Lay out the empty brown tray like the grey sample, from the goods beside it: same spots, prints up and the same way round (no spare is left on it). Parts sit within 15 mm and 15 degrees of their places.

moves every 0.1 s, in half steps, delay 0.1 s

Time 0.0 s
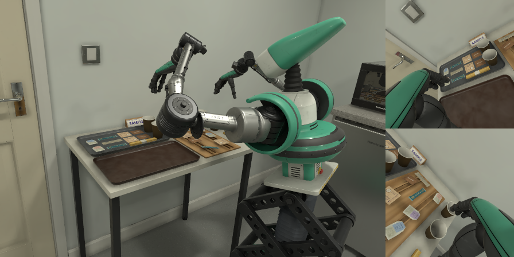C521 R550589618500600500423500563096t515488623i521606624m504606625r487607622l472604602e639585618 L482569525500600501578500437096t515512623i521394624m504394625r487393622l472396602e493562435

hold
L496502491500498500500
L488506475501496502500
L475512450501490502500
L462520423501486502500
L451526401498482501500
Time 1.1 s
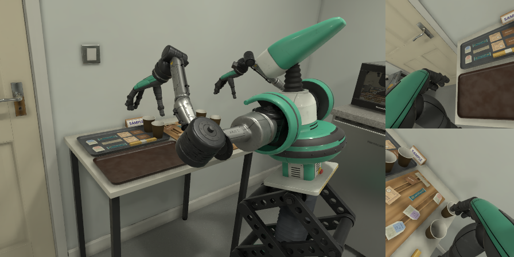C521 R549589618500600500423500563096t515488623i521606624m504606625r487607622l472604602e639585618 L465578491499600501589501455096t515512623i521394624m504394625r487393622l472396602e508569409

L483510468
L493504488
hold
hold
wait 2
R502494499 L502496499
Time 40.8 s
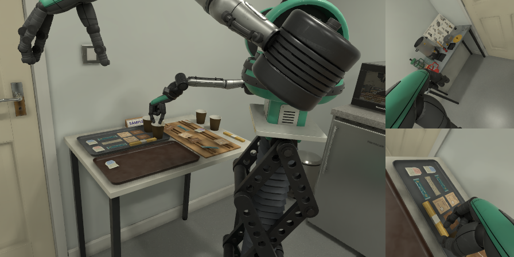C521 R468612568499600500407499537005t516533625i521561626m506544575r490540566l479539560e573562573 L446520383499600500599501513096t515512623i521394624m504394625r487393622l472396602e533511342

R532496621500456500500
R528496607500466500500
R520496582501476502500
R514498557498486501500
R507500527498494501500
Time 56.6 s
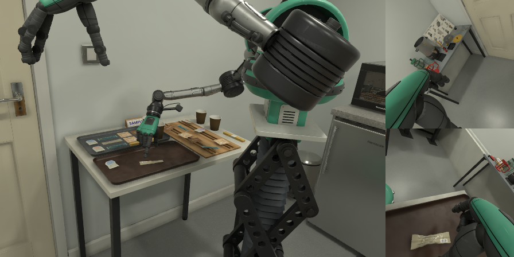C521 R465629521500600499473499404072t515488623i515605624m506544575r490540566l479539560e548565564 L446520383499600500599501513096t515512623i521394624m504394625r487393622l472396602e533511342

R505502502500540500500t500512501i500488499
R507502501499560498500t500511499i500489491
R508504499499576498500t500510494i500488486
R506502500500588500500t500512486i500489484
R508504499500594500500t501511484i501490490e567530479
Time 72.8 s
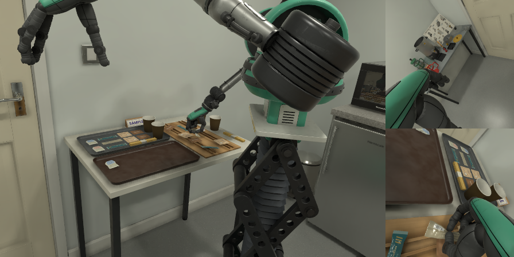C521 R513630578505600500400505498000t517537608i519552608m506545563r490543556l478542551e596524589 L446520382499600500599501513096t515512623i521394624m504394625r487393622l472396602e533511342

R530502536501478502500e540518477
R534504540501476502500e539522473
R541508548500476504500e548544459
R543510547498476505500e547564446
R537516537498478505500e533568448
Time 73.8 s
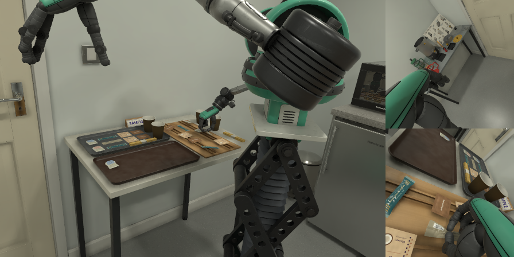C521 R527635594500600499405500469000t517537608i519552608m506545563r490543556l478542551e612543573 L446520383499600500599501513096t515512623i521394624m504394625r487393622l472396602e533511342

hold
hold
hold
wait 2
R501512502
R501526502
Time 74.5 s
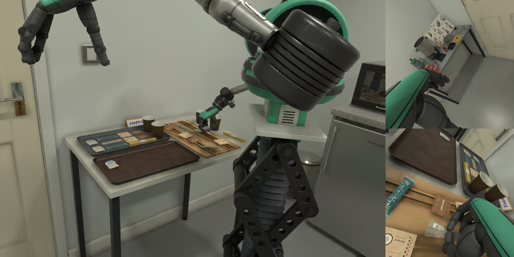C521 R527634594501600500405500469000t517537608i519552608m506545563r490543556l478542551e612542573 L446520383499600500599501513096t515512623i521394624m504394625r487393622l472396602e533511342

R501532502
R499528503
R499522503
R501518502
hold
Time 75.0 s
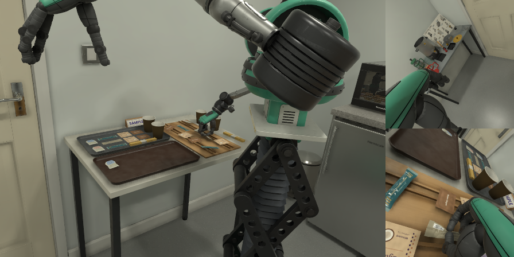C521 R527641595501600500405500469000t517537608i519552608m506545563r490543556l478542551e610547572 L446520383499600500599501513096t515512623i521394624m504394625r487393622l472396602e533511342

hold
hold
hold
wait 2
R503500503
R507500506501498502500
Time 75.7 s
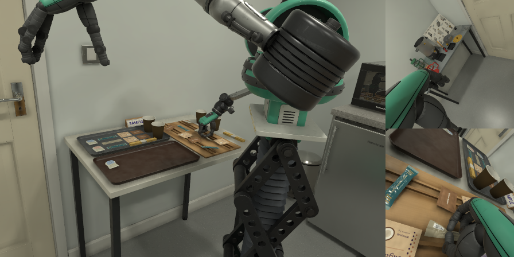C521 R527642595501600500405500469000t517537608i519552608m506545563r490543556l478542551e609548572 L446520383499600500599501513096t515512623i521394624m504394625r487393622l472396602e533511342

R510500509
R510500509500496500500
R509498507500494500500
R507498506
R506500504500498500500
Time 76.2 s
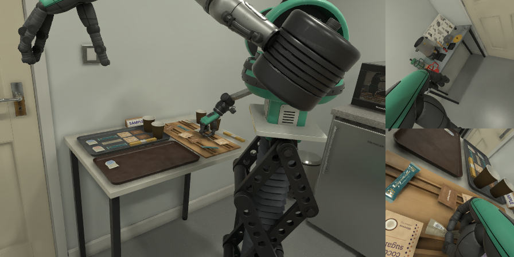C521 R529642597500600500406500466000t517537608i519552608m506545563r490543556l478542551e610548571 L446520383499600500599501513096t515512623i521394624m504394625r487393622l472396602e533511342

R503500501
hold
hold
hold
hold
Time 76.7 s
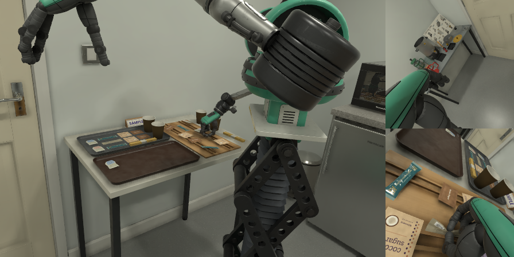C521 R530642597500600500406500465000t517537608i519552608m506545563r490543556l478542551e610548571 L446520383499600500599501513096t515512623i521394624m504394625r487393622l472396602e533511342

hold
hold
hold
R503500503500498500500
R504500505500496500500
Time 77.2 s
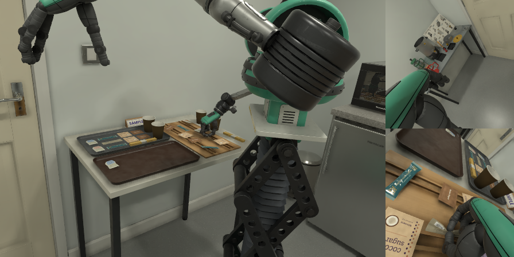C521 R530642597500600500406500465000t517537608i519552608m506545563r490543556l478542551e610548571 L446520383499600500599501513096t515512623i521394624m504394625r487393622l472396602e533511342

R507500506500494500500
R507500506500494500500
R507498506500496500500
R506498504500496500500
hold
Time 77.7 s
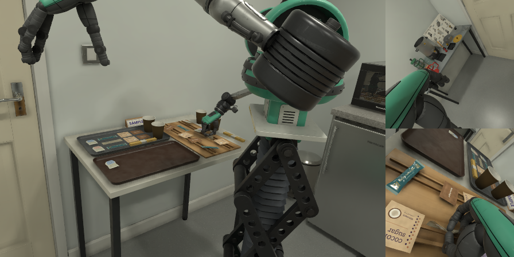C521 R531642598500600500408500462000t517537608i519552608m506545563r490543556l478542551e610548571 L446520383499600500599501513096t515512623i521394624m504394625r487393622l472396602e533511342

hold
hold
hold
R503500503500498500500
R504500505500496500500
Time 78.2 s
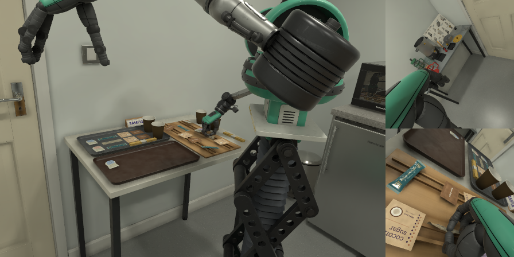C521 R532642599500600500408500460000t517537607i519552608m506545563r490543556l478542551e610548571 L446520383499600500599501513096t515512623i521394624m504394625r487393622l472396602e533511342

R506498504500494500500
R506498504
R507498506500494500500
R507500506
hold
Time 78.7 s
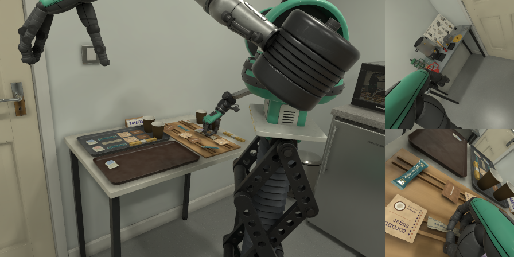C521 R533642600500600500410500457000t515538607i519552608m506545563r490543556l478542551e609549571 L446520383499600500599501513096t515512623i521394624m504394625r487393622l472396602e533511342

hold
hold
hold
hold
hold
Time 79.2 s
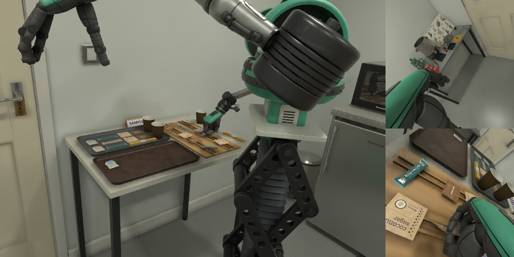C521 R534642600500600500410500456000t515536608i520550607m506545563r490543556l478542551e609549571 L446520383499600500599501513096t515512623i521394624m504394625r487393622l472396602e533511342

hold
hold
hold
hold
hold
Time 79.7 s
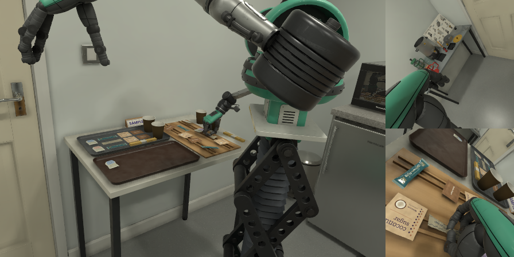C521 R533642600500600500410500456000t516540604i519553610m506545563r490543556l478542551e609549571 L446520383499600500599501513096t515512623i521394624m504394625r487393622l472396602e533511342

hold
hold
hold
hold
hold
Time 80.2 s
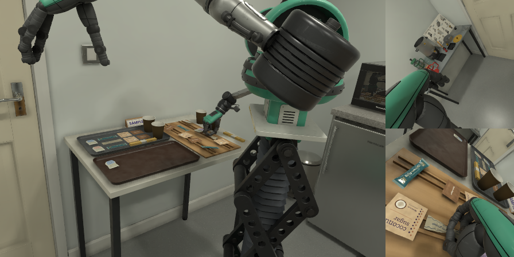C521 R533642600500600500410500456000t517541605i520550608m506545563r490543556l478542551e609549571 L446520383499600500599501513096t515512623i521394624m504394625r487393622l472396602e533511342

hold
hold
hold
hold
hold
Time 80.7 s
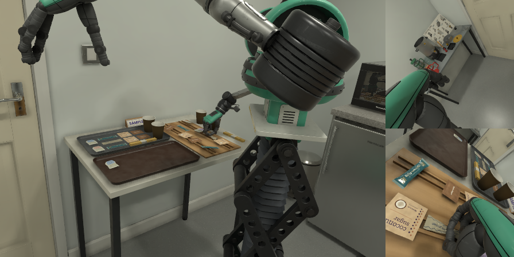C521 R533642600500600500410500456000t518541605i520550608m506545563r490543556l478542551e609549571 L446520383499600500599501513096t515512623i521394624m504394625r487393622l472396602e533511342

hold
hold
hold
hold
hold
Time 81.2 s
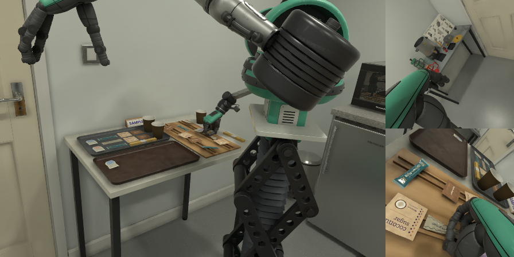C521 R533642600500600500410500456000t518541605i520550608m506545563r490543556l478542551e609549571 L446520383499600500599501513096t515512623i521394624m504394625r487393622l472396602e533511342

hold
hold
Ri501495497
hold
hold
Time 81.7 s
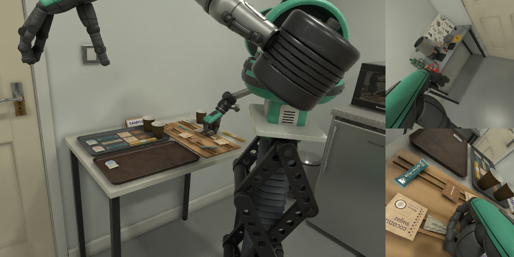C521 R533642600500600500410500456000t517541605i520550608m506545563r490543556l478542551e609549571 L446520383499600500599501513096t515512623i521394624m504394625r487393622l472396602e533511342

hold
hold
hold
hold
hold
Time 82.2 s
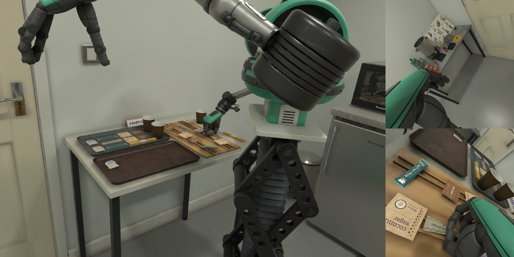C521 R533642600500600500410500456000t518541605i520550608m506545563r490543556l478542551e609549571 L446520383499600500599501513096t515512623i521394624m504394625r487393622l472396602e533511342

hold
hold
hold
hold
hold
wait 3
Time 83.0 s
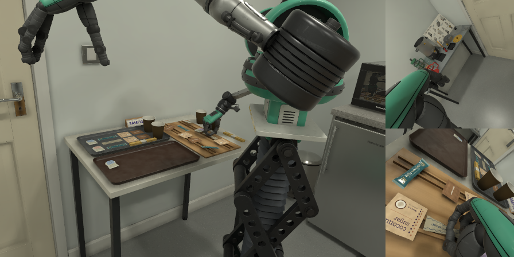C521 R533642600500600500410500456000t517540606i520550608m506545563r490543556l478542551e609549571 L446520383499600500599501513096t515512623i521394624m504394625r487393622l472396602e533511342

hold
hold
R500496500
R500490500t500499500i499500498m500499503r500499502l500499501
R500482500t500492501i499509500m500498507r500498506l501499503
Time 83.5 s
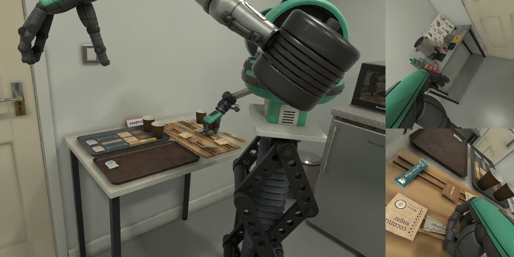C521 R533642600500600500410500456000t517540606i520550608m506545563r490543556l478542551e609549571 L446520383499600500599501513096t515512623i521394624m504394625r487393622l472396602e533511342

R502474499501498502500t500487502i498516500m500501508r501496507l501498508e509482507
R501468502501496502500t500488502i498515500m500501507r500498507l501499505
R501466502498494501500m500500505
R498464512498484501500t500498499i499503500r500501503l500500502
R498464520500474500500m500499502
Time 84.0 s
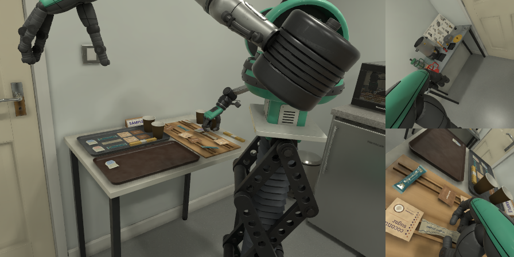C521 R534635600499600500411499454013t517528607i518566608m506544573r490540564l479540557e612544572 L446520383499600500599501513096t515512623i521394624m504394625r487393622l472396602e533511342

R496474528500474500500
R497488525499480498500l500500501
R499496518
hold
hold
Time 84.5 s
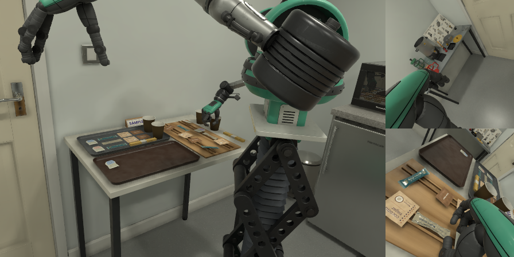C521 R533630605499600499421499439013t517527606i517567608m506543574r490541566l478539559e607543577 L446520383499600500599501513096t515512623i521394624m504394625r487393622l472396602e533511342

hold
R498504486502498499500t500496500i500503500
R497510471
R496530465502494499500
R499548470500494500500e490518496
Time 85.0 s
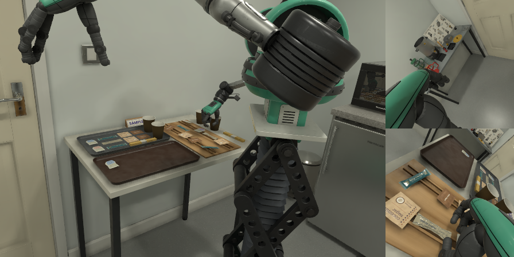C521 R533631603500600500421500438017t517525606i517569608m506543574r490541566l478539559e607543576 L446520383499600500599501513096t515512623i521394624m504394625r487393622l472396602e533511342

R499548481e482520499
R500538494500498500500
R498528501
R500522500
R501512497
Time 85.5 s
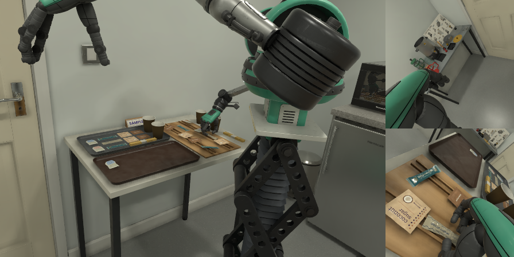C521 R532640599500600500423500436018t517524606i517570608m506543574r490541566l478539559e604547575 L446520383499600500599501513096t515512623i521394624m504394625r487393622l472396602e533511342

hold
R500500500
hold
hold
Rt500505500i500494500
Rt500511500i501489500
